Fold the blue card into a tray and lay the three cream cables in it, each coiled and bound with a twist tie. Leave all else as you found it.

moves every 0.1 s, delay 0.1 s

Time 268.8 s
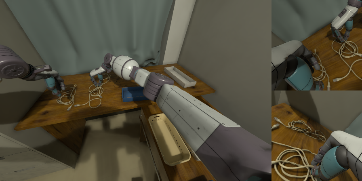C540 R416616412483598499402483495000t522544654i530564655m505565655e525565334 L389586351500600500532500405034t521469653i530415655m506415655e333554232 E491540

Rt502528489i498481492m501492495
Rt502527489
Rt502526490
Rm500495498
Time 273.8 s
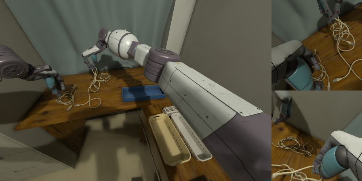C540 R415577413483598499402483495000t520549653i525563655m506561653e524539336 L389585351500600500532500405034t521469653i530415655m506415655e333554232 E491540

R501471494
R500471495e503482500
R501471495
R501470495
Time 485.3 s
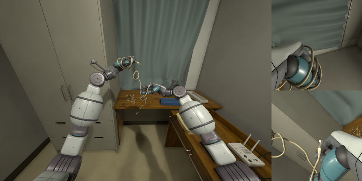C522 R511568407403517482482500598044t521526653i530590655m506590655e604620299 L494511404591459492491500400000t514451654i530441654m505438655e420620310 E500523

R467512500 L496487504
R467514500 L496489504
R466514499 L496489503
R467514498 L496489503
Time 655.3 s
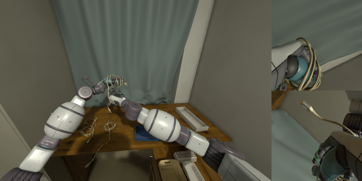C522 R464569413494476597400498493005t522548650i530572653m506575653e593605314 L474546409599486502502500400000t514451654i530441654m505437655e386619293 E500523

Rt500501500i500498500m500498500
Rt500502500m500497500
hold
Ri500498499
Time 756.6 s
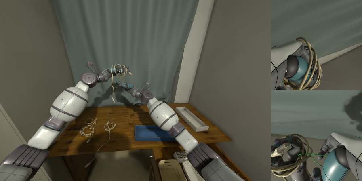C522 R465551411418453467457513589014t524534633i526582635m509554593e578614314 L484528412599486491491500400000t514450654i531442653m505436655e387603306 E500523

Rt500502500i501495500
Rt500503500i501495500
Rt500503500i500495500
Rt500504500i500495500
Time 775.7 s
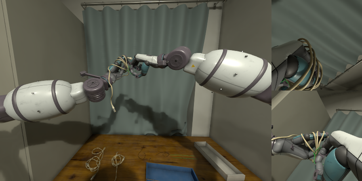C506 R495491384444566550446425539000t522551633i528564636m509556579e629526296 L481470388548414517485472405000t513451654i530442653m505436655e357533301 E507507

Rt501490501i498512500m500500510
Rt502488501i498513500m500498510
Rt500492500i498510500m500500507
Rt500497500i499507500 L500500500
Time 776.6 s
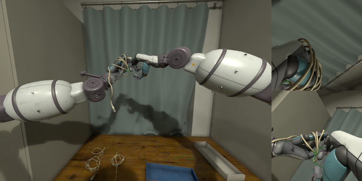C506 R495491383443566549447425540008t524539633i526580635m509554593e629526296 L481470388548414517485472405000t513451654i530442653m505436655e357533301 E507507

Ri500498501
R501501500i500498500
R502500500i500498500
R505497498
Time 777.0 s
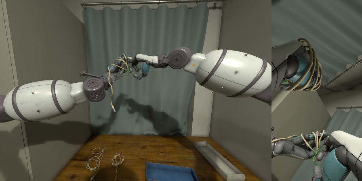C506 R495492383443566549447425540006t524539633i526578636m509554593e629526296 L481470388548414517485472405000t513451654i530442653m505436655e357533301 E507507

R508494495
R512494494
R514497494
R517502494
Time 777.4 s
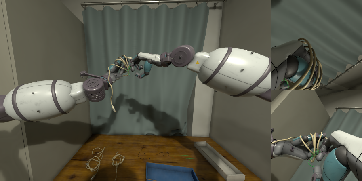C506 R498490382443566549447425540006t524540633i526577636m509554593e631526294 L481470388548414517485472405000t513451654i530442653m505436655e358533301 E507507

R520505493e515506487
R523508493e517508485
R524510492e518511484
R525511492e517513485
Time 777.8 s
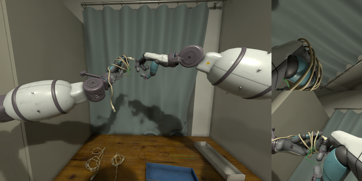C506 R506492379443566549447425540006t524540633i526577636m509554593e637529289 L481470388548414517485472405000t513451654i530442653m505436655e357533301 E507507

R523509492e516512485
R514507496e510509491
Re503502497
R499501501
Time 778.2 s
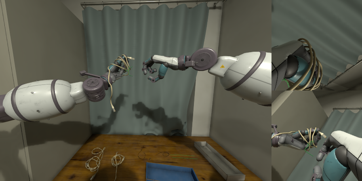C506 R515495376443566549447425539006t524540633i526577636m509554593e642533283 L481469388548414517485473405000t513451654i530442653m505436655e357533301 E507507

hold
hold
R501500499
R502500499
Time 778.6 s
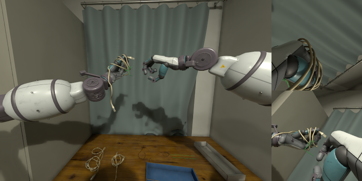C506 R515495376443566549447425540006t524540633i526577636m509554593e643533283 L481469388548414517485472405000t513451654i530442653m505436655e358533301 E507507

R502500499
hold
hold
hold
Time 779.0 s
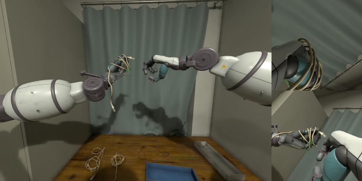C506 R516495375443566549447425540006t524540633i526577636m509554593e643533283 L481469388548414517485472405000t513451654i530442653m505436655e357533301 E507507

hold
hold
E499502
E492517
E482541
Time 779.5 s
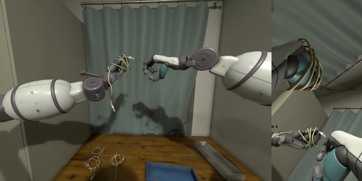C506 R515495375443566549447425540006t524540633i526577636m509554593e643533283 L481469388548414517485472405000t513451654i530442653m505436655e357533301 E507507

E474561
E473562
E481544
hold
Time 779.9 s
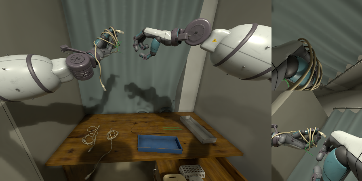C519 R501490376439566543443425534006t524540633i526577636m509554593e637528296 L465464385546414522494472404000t513451654i530442653m505436655e351528287 E501520

hold
hold
hold
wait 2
R505508501486499506500t500498500i500502500 L503506504500500503500
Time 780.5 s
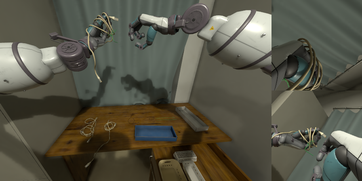C522 R498489376438566542442425533006t524540633i526577636m509554593e635527299 L462463384546414523496472404000t513451654i530442653m505436655e350527284 E500523

R510515502472499511500t500494500i499506500 L507513508500501506500
R513520504465499514500t500491501i499509499e506514497 L509517511500502508500
R513520504465499514500t500492501i499508499e506512496 L509516511500502508500
R512521502464499513500t500495500 L508516510501502508500
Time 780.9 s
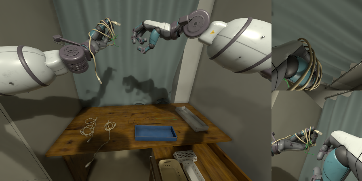C522 R500493376431568524449430551011t524536633i526580636m509554593e637531299 L464467387551417522497472404000t513451654i530442653m505436655e350528285 E500523

R511523501464500512500 L508517509500502509500
R509521502465501512500 L507516509500502509500
R508522502465501511500e506510495 L507515508500502508500
R508523502464501511500e506510495 L508517509500502508500
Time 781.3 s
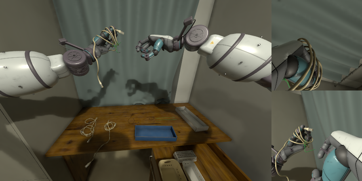C522 R505503376417554487462461584020t524530634i525587635m509554593e639537297 L468475391562424520498473404000t513451654i530442653m505436655e350530285 E500523

R508523501464501510500e506510495 L508516510500502508500
R507524501464501510500e505511496 L508516510500502508500
R505524501464501509500e505508495 L508515510500502508500
R503524501464502509500 L508515509500502508500
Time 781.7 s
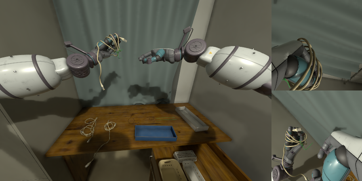C522 R507511375410527466466503594020t524530634i525587635m509554593e642541295 L472482395571432518498472404000t513451654i530442653m505436655e351531287 E500523

R502522500464502508500 L507515509501501508500
R501525499464502507500 L508516509500501508500
R500523499464502507500 L508515510500502508500
R499523499464502507500e503504497 L509515510500502508500
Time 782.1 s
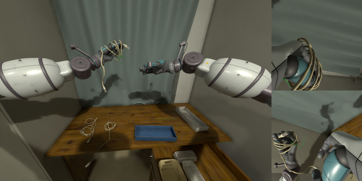C522 R508520375407496463465546582020t524530634i525587635m509554593e644545293 L476489399579440516499473404000t513451654i530442653m505436655e352532289 E500523

R497524499463502507500e502502498 L509517510500502508500
R495523499463502506500 L508515509500502508500
R494522499464502505500 L508514509500502508500
R494522499464501505500 L508516509500502508500
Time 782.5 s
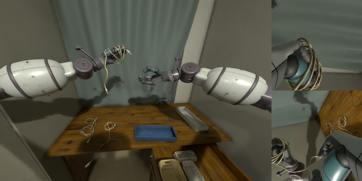C522 R507528375408468476460578548020t524530634i525587635m509554593e645547292 L480496402585450513499473404000t513451654i530442653m505436655e354534291 E500523

R493521499463501505500e499500501 L509516510500502508500
R491521499463501504500 L509516510500501508500
R490519499463501503500 L508515510501501508500
R489520499463500503500 L508516509500502508500
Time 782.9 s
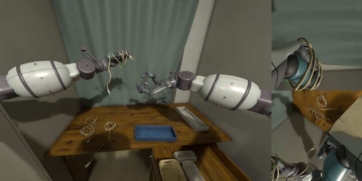C522 R504537376411454499454589503020t524530634i525587635m509554593e644548293 L484503407591460511499473404000t513451654i530442653m505436655e357535295 E500523

R487519500463500503500 L508515510500502508500
R486519500463500503500e493498508 L509515510500502508500
R486519500463500503500e492497509 L508516510500501508500
R486518501463500503500e491498510 L509515509500502508500
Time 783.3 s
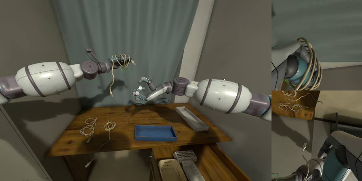C522 R499545377414456525450575457020t524530634i525587635m509554593e642549296 L487510411595470508499473404000t513451654i530442653m505436655e359536298 E500523

R485517501463499503500e490500511 L509514509500502508500
R485517502464498502500e488500512 L509516510500502508500
R485517503464498502500e487500513 L509515510501501508500
R484517503463498502500e486501514 L509516510501501509500
